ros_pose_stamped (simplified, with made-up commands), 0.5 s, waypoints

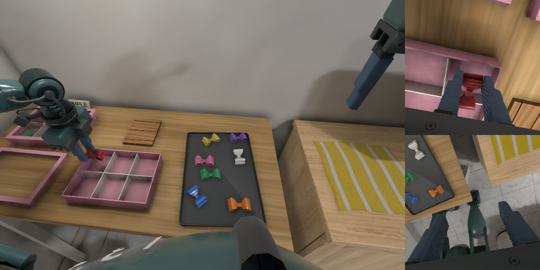R 375 -182 330, 0 0 -100, 0 -100 0, 68. L 373 406 67, 0 0 -100, 99 12 0, 25. Base. Head 12 46. Camera 108 17 493, 68 15 -72, 21 -98 0
right_pose: {position: {x: 0.3746, y: -0.1822, z: 0.3302}, orientation: {x: -1.000, y: 0.000, z: 0.000, w: 0.000}}
right_gripper: {position: 0.0678}
left_pose: {position: {x: 0.3732, y: 0.4056, z: 0.0666}, orientation: {x: -0.664, y: -0.748, z: -0.001, w: 0.001}}
left_gripper: {position: 0.0252}
base: {forward: 0.0000, left: 0.0000, turn_left: 0.000}
head: {pan: 0.216, tilt: 0.806}

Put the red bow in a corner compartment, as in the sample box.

right_pose: {position: {x: 0.3746, y: -0.1821, z: 0.3302}, orientation: {x: -1.000, y: 0.000, z: 0.000, w: 0.000}}
left_pose: {position: {x: 0.3733, y: 0.4051, z: 0.0295}, orientation: {x: -0.664, y: -0.748, z: -0.001, w: 0.001}}
left_gripper: {position: 0.0249}
